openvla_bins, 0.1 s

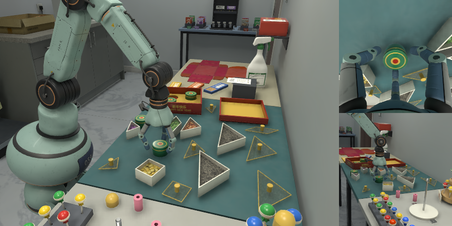R -33 109 917, 1 89 45, 97 -12 22, 71, tips 0 -44 147, 38 22 146, -38 21 146. Base. Camera 537, 0 -90 -44

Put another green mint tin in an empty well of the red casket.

128 128 128 128 128 128 100 128 137 128 120 123 128 136 124 128 128 128 128
